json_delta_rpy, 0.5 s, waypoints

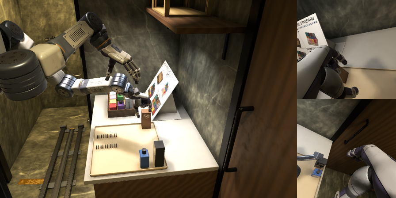R 587 91 447, 0 0 -100, 100 0 0, 96, tips 15 -12 123, 21 106 124, 4 106 125, -13 107 122, -28 104 102. L 656 275 185, 14 -5 -99, -69 -72 -7, 40, tips 15 -9 124, 15 -85 125, 7 -44 74, -10 -40 66, -21 -39 59. Base. Camera 743 -685 772, -6 88 -47, 100 8 1

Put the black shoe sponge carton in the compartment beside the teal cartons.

{"right": {"position": {"x": 0.0, "y": 0.1, "z": -0.4}, "rotation": {"roll": 0.1, "pitch": 0.0, "yaw": 0.0}}, "left": {"position": {"x": 80.2, "y": -158.7, "z": -25.7}, "rotation": {"roll": 2.6, "pitch": 7.8, "yaw": -29.7}, "thumb": {"thumb_x": 0.0, "thumb_y": -0.2, "thumb_z": 0.0}, "index": {"index_x": 0.2, "index_y": 0.2, "index_z": 0.0}, "middle": {"middle_x": 0.0, "middle_y": 0.2, "middle_z": -0.1}, "ring": {"ring_x": -0.1, "ring_y": -0.2, "ring_z": -0.2}, "little": {"little_x": 0.4, "little_y": 0.4, "little_z": -0.3}}}
